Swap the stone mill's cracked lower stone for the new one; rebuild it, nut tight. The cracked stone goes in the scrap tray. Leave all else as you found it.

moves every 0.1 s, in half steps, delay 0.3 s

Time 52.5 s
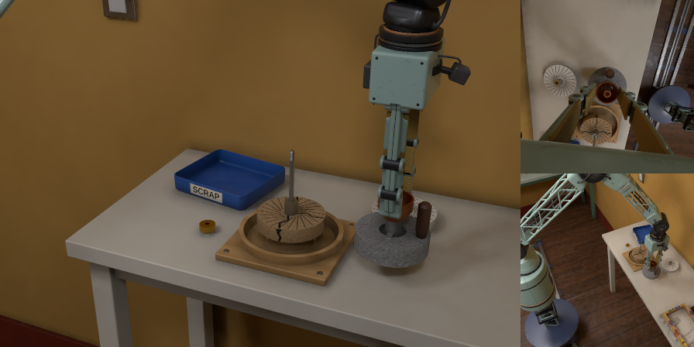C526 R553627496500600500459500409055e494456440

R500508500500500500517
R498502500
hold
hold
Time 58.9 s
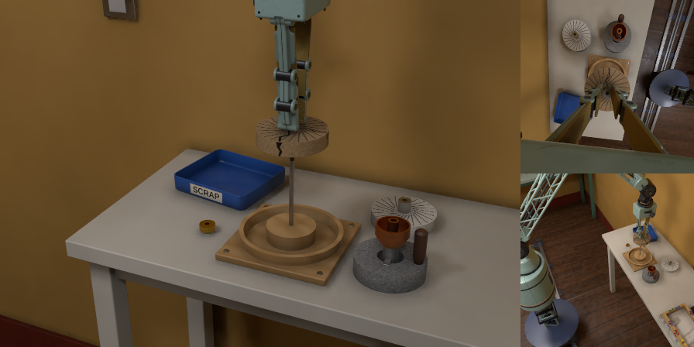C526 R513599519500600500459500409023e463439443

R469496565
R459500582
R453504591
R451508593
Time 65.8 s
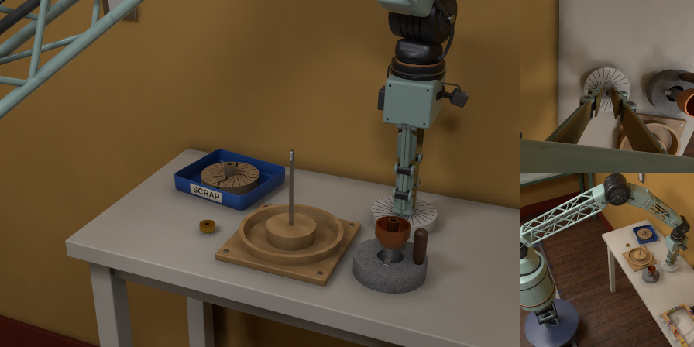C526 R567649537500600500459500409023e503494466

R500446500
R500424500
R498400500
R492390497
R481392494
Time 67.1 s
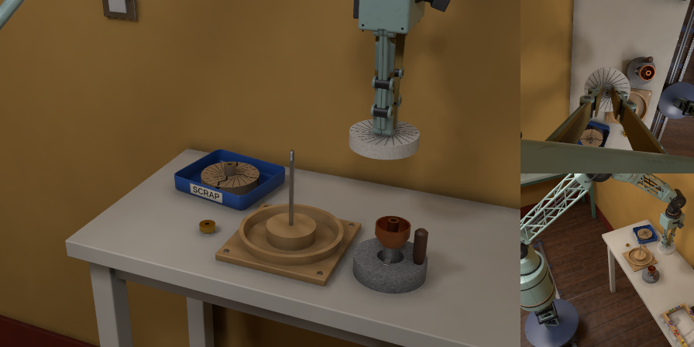C526 R552606532501600501459501409023e486461453

R403486465
R411490468
R426494474
R448496482
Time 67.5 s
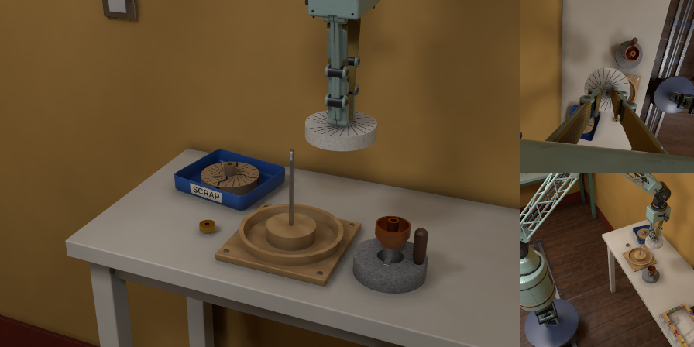C526 R531599525502600501459502409023e473446446

R469498488
R486496496
hold
hold
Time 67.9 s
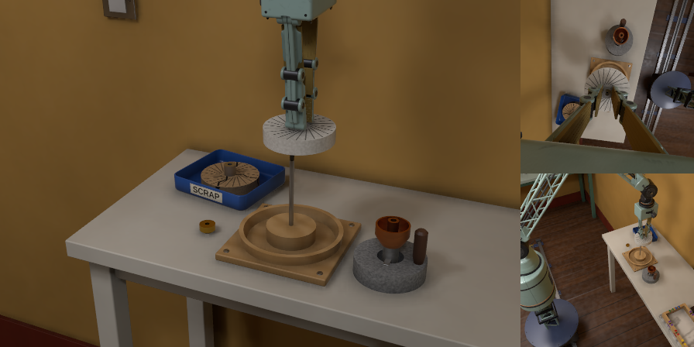C526 R515599519501600501459501409023e463439443

hold
R500506500
R500514500
R500518500
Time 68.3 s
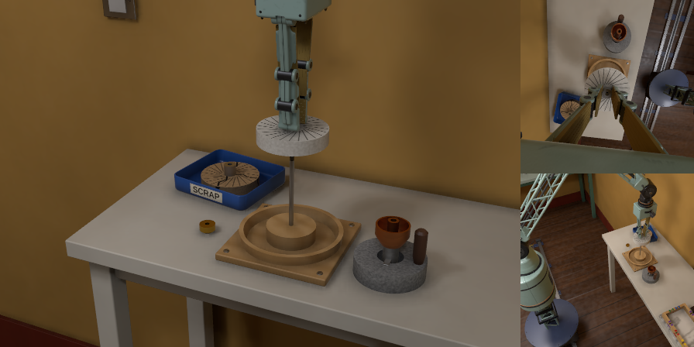C526 R513599519500600500459500409023e463439443

R498516498
R498520500
R500528500
R500542500
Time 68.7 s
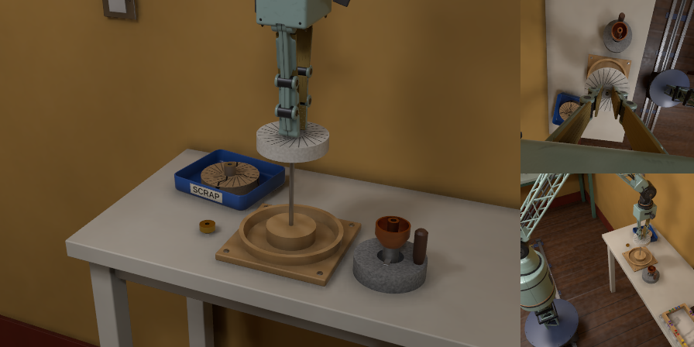C526 R513602519500600500459500409023e464440444

R500558500
R500572500
R500580498
R500582498
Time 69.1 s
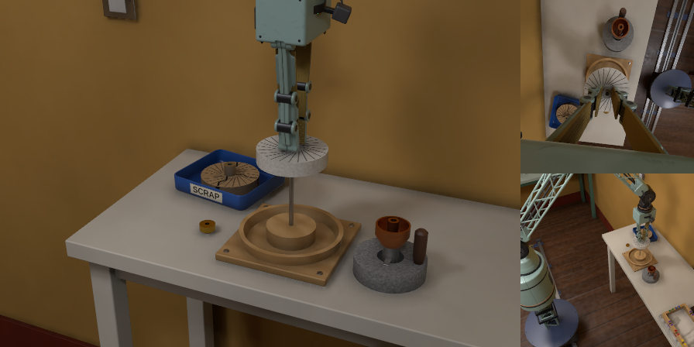C526 R513609519500600500459500409023e466444447

R500578500
R498560500
R498540500
R500518500
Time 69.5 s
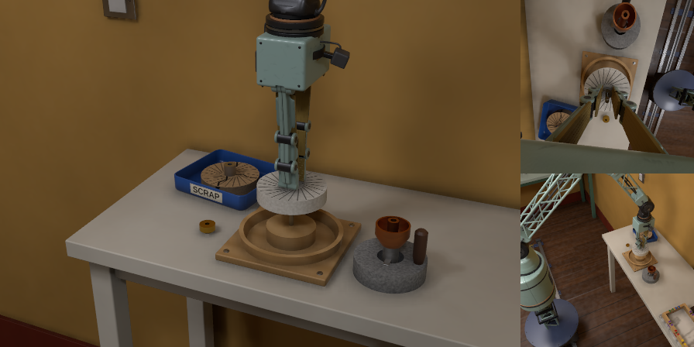C526 R514627519500600500459500409023e471453455

R500510498500500500522
R500504498
hold
hold
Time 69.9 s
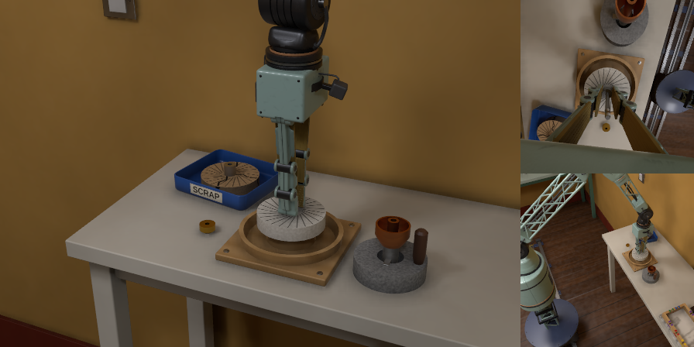C526 R513638519500600500459500409023e474459460

hold
hold
hold
hold
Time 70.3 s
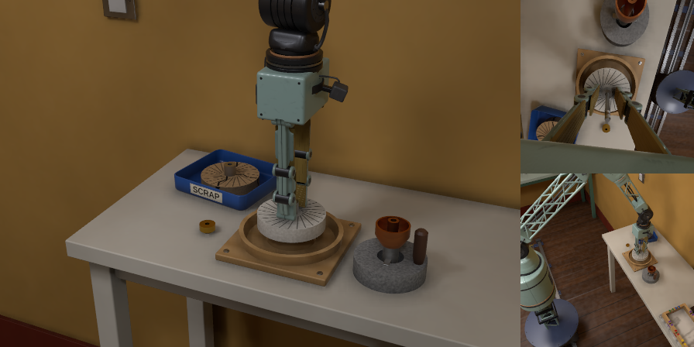C526 R514639519500600500459500409046e475460460

R498488500500500500530
R498474500
R500450500
R502432500
R500410500
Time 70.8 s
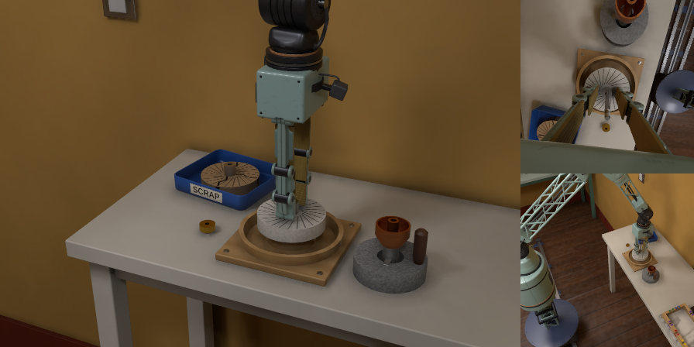C526 R513637519500600500459500409047e474459460

R500402498
R511406493
R528418487
R551444474
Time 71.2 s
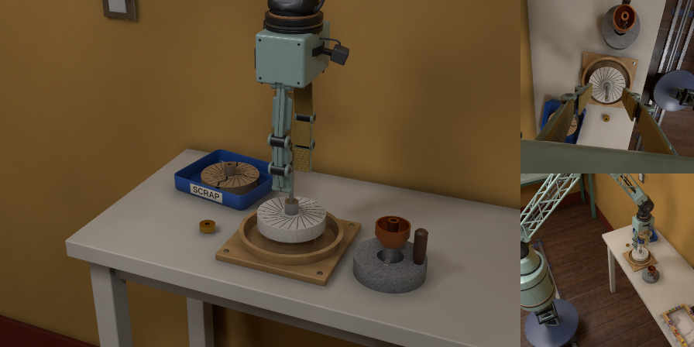C526 R513621518500600500459500409075e470451453

R571470460
R586492453
R592504450
R590518450
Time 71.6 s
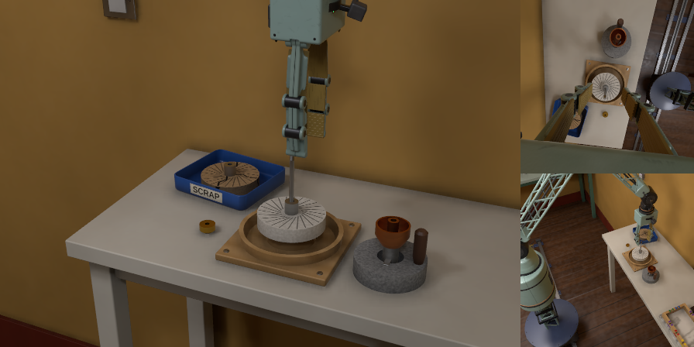C526 R519606515500600500459500409075e468442444

R588530452
R577548456
R567566463
R545574475
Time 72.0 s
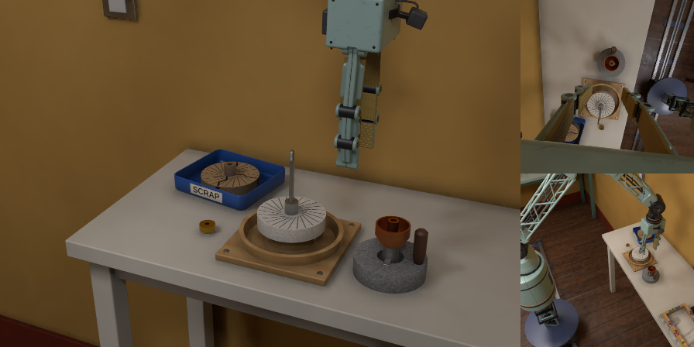C526 R540607503499600500459500409075e479444438

R524572487
R509554495
R502534500
R498516500
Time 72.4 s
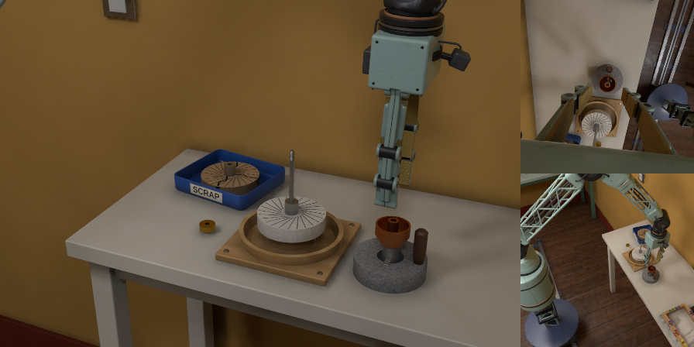C526 R553621496498600500459499409075e492453438

hold
hold
hold
R500508500
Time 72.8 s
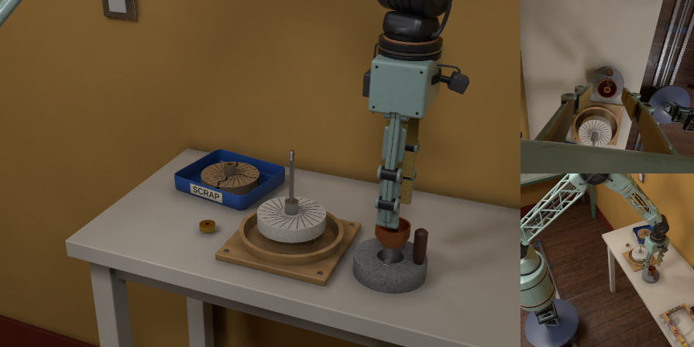C526 R553628496499600500459499409075e495457440

R500518500
R500532500
R500540500
R500534500
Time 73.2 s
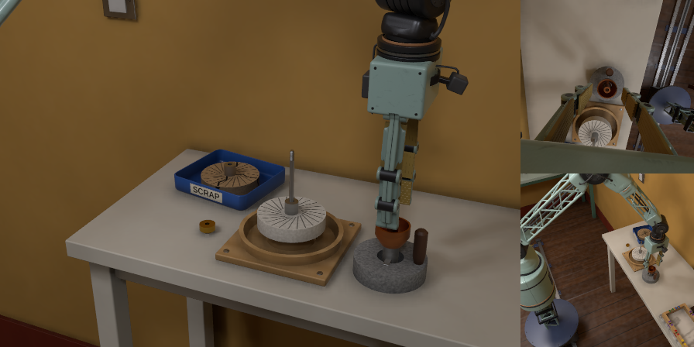C526 R553629496500600500459500409075e495457441

R500522500
R500508500
R500504500
hold
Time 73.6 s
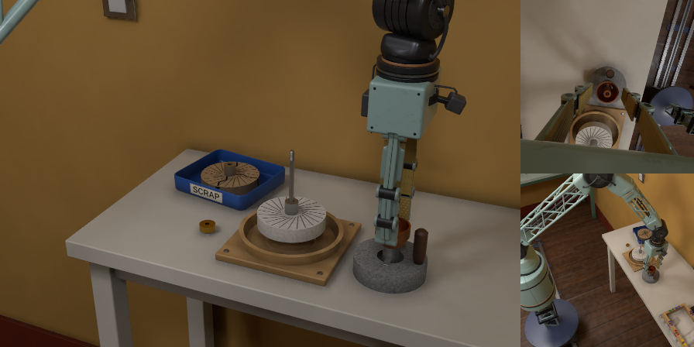C526 R553636496500600499459499409075e497462443

R500500500500500500462
hold
R500500500
hold
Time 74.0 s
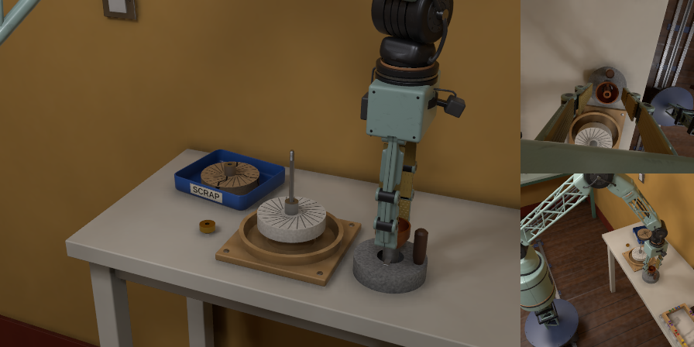C526 R553637496500600500459500409075e498462444

hold
hold
hold
hold
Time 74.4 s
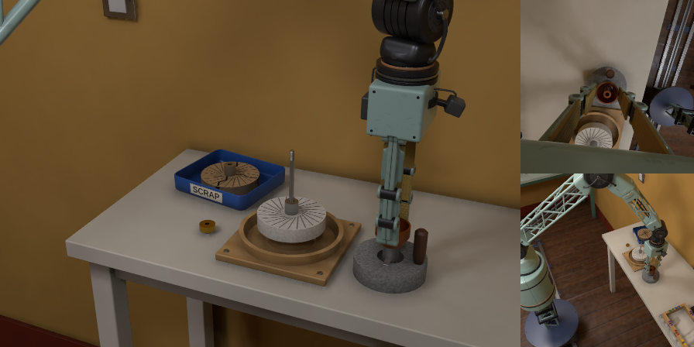C526 R553637496500600500459500409055e498462444

R500488500
R500474500
R500444500
R500418502
R498392502502500498500
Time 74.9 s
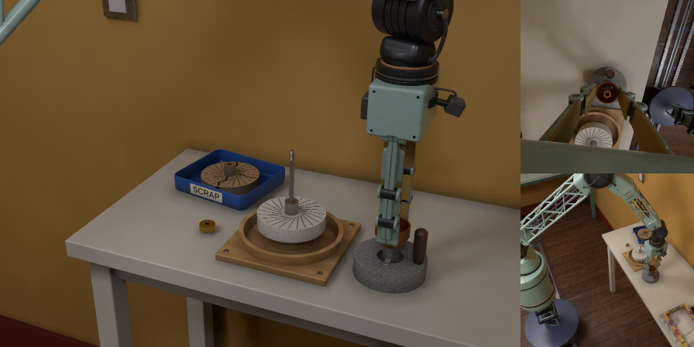C526 R553636496500600500459499409055e497462443

R493386505
R483386510
R472394517
R457402525
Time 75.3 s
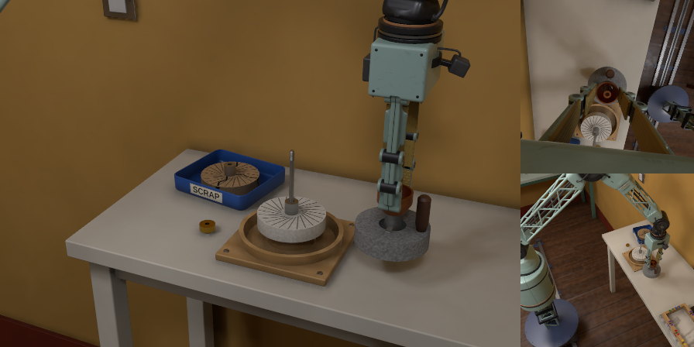C526 R553618496500600500459500409055e492454438

R444412532
R431430539
R421444543
R412460548
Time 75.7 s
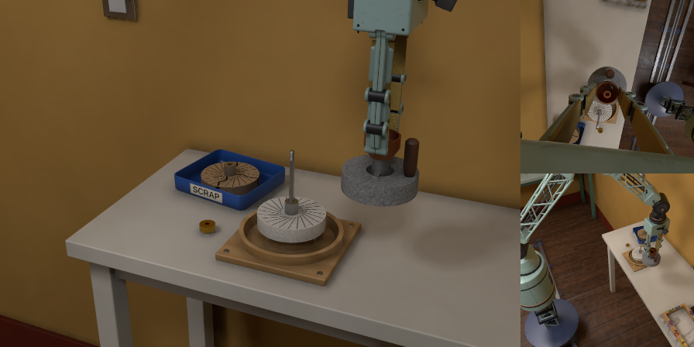C526 R545597500500600500459500409055e481442433

R410474550
R418486547
R429492540
R450496529
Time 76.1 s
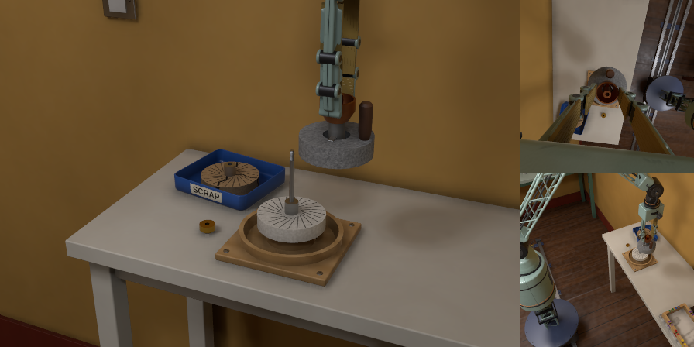C526 R528587510501600500459500409055e468436434

R470496517
R487496507
hold
hold
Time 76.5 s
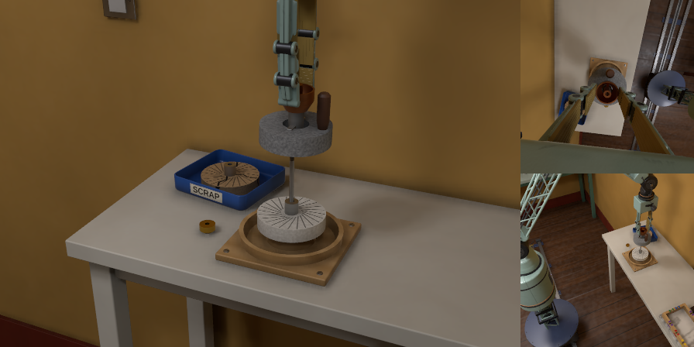C526 R514587518501600500459500409055e460434438

R511494495
R521494488
R543494475
R562494465
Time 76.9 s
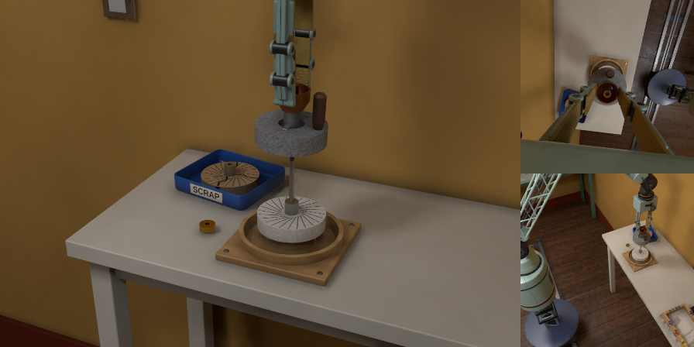C526 R513587518500600500459500409055e460434438

R580500455
R586508451
R586522451
R582534453
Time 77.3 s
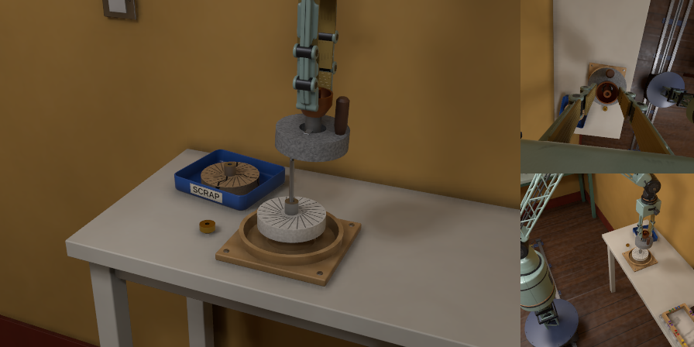C526 R522587514500600500459500409055e464435436

R573550458
R565564463
R550578469
R537588478
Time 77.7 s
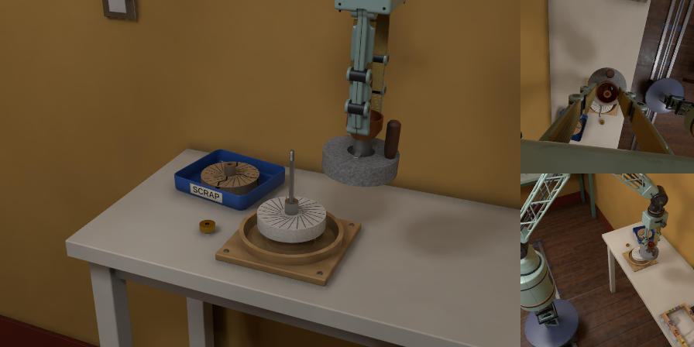C526 R540593503499600501459500409055e476439432

R522594486
R513594493
R504588496
R500578498
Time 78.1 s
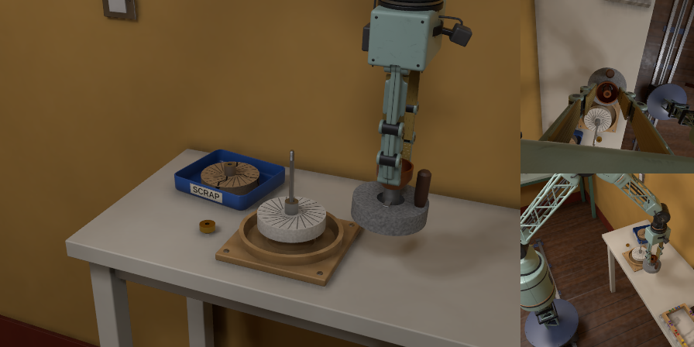C526 R553613496500600501459501409055e488448435

R498556500
R498532502
R496512500
R498508500500500500517
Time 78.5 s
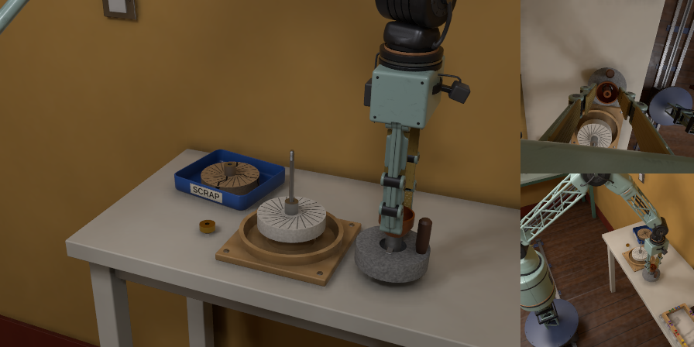C526 R554633495500600500459500409055e496459441

hold
hold
hold
hold
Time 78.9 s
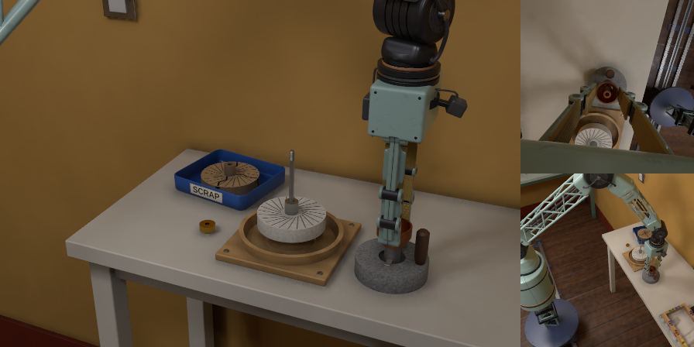C526 R554637496500600500459500409058e498462443

hold
hold
R500500500500500500466
hold
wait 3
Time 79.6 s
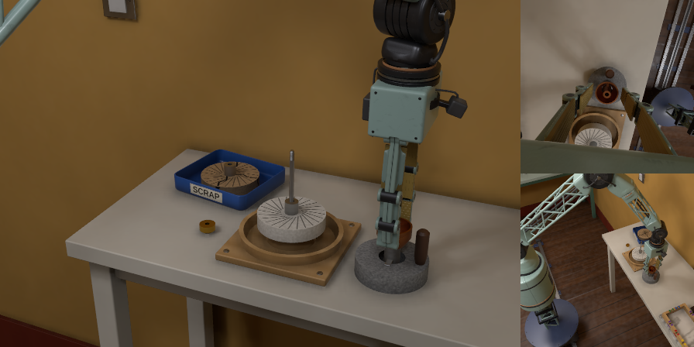C526 R554637495500600500459500409072e498462443

hold
hold
hold
R498490500
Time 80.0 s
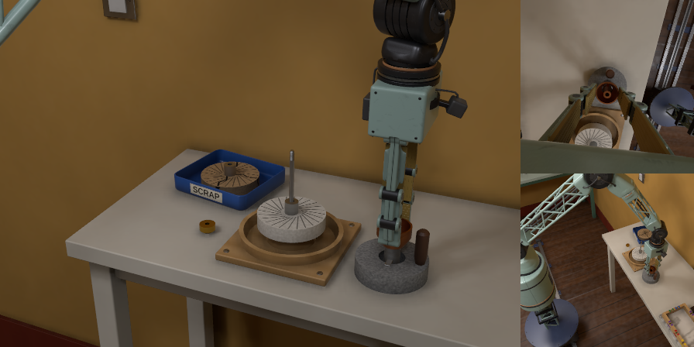C526 R554637496500600500459500409055e498462443

R498474500
R500444500
R502416502
R498392504
R491386505
R481386510
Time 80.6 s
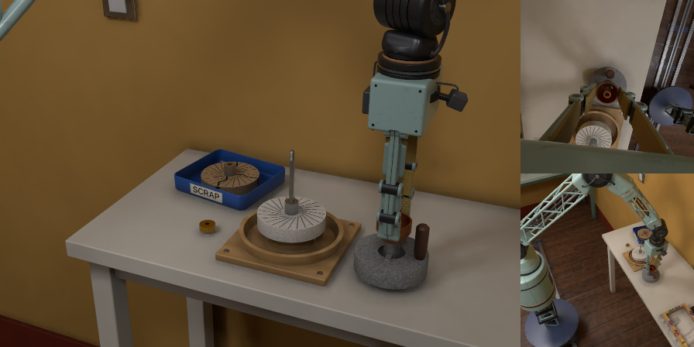C526 R553632495500600500459500409055e496459442

R472394517
R457402525
R444412532
R429430540
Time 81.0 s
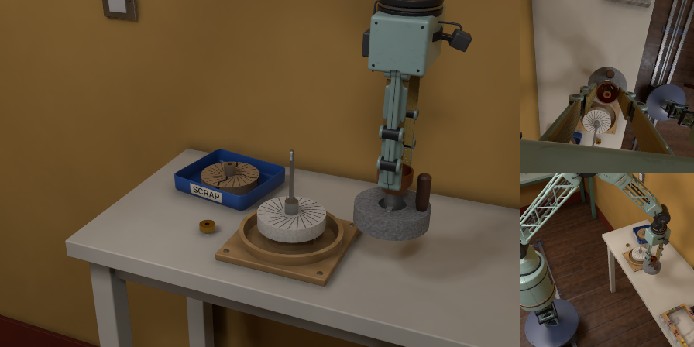C526 R551610497500600500459500409055e487448435

R418446547
R412462550
R410474550
R416484547
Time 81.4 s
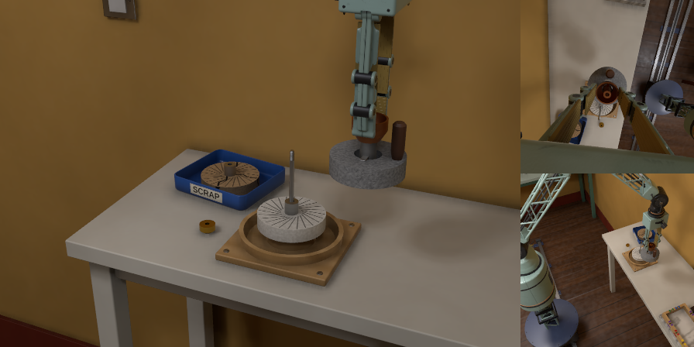C526 R540592503500600500459500409055e475438433

R429492540
R450496529
R470496517
R487494507
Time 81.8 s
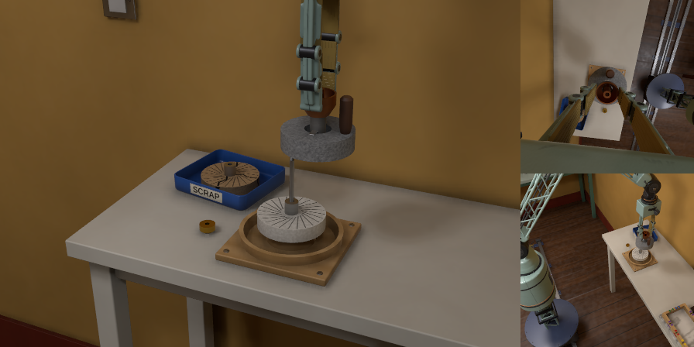C526 R523587513501600500459500409055e463435436

hold
hold
hold
R500506500
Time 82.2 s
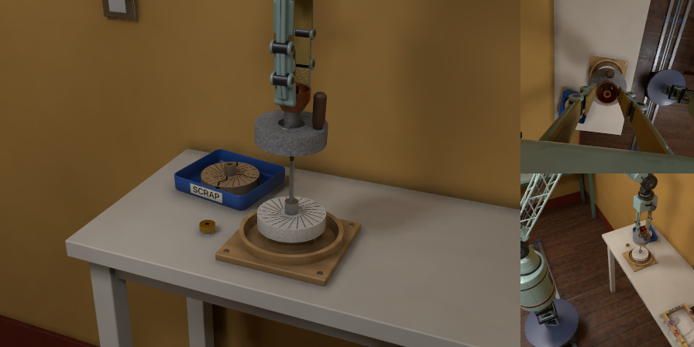C526 R513587519500600500459500409055e460434438

R500520500
R500534500
R498538498
R500528500
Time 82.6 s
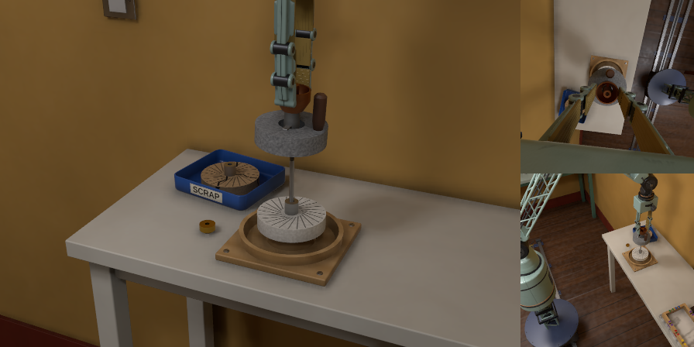C526 R513587519500600500459500409055e460435438

R498518498
R498514500
R498528500
R500552500
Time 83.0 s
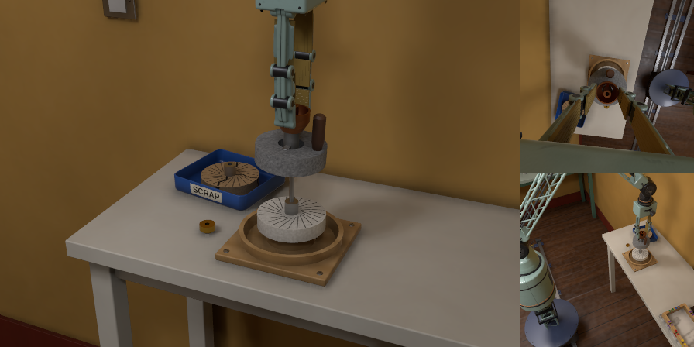C526 R513597519500600500459500409055e462438442

R500580498
R502608502
R502482502498500500500
hold
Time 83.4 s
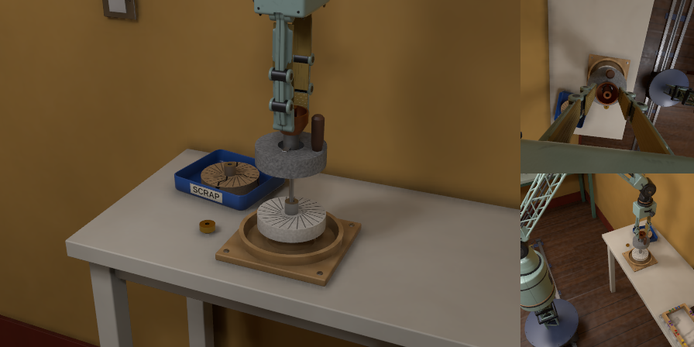C526 R513597518500600500459500409055e463439443

hold
hold
hold
R498486496502500502500
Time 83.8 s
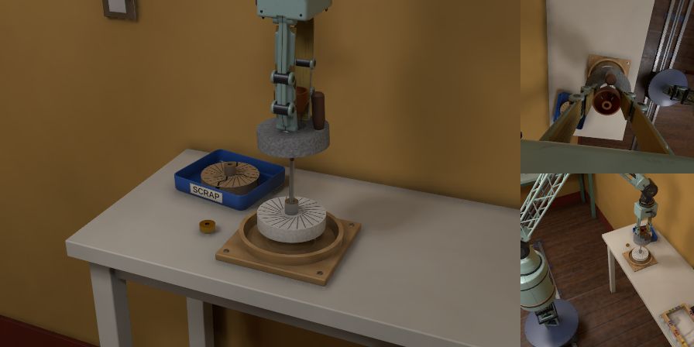C526 R513596518499600498459497409052e463440444

R502490498506500505500
R503490494505500509500
R502488496505500509500
R502492496503500506500
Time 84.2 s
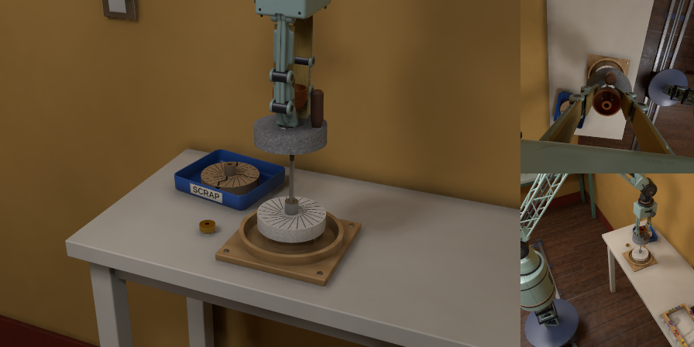C526 R513598519499600500459499409050e463439443

R500492496502500504500
R500492498
hold
hold
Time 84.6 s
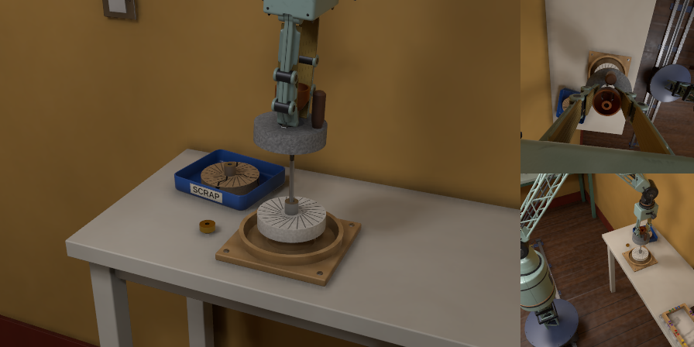C526 R514597518493600503459500409050e466439441

hold
R500498500
R500504500502500498500
R502514502503500494500
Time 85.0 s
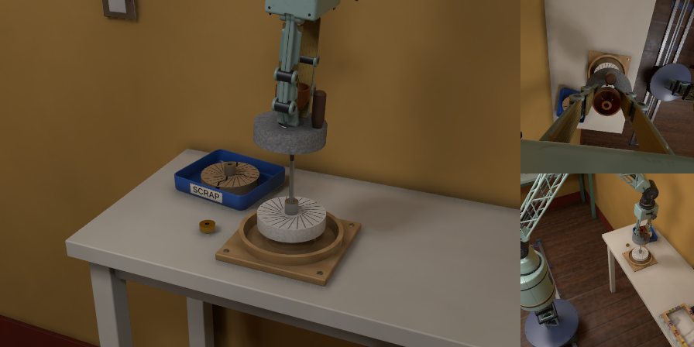C526 R514597518493600503459500409050e466439440

R502520502503500492500
R500524502
R500524500500500498500
R500516500
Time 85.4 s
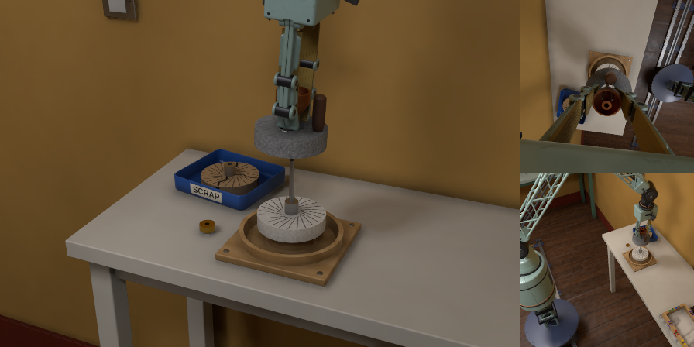C526 R514600518495600505459502409050e466439441

R500506498
R500498498
hold
hold
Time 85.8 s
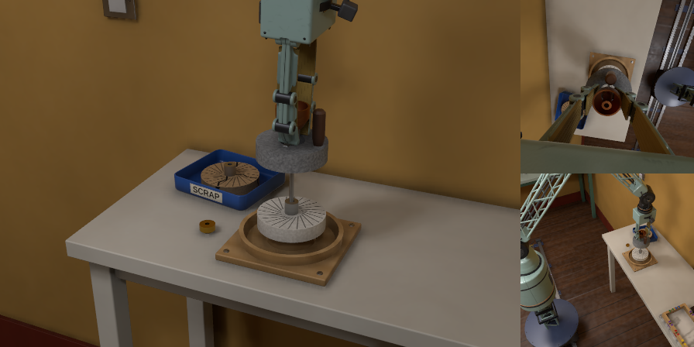C526 R514606519498600506459504409050e466441443

hold
R500496500500500498500
R500498502502500498500
R500502500
R500506498
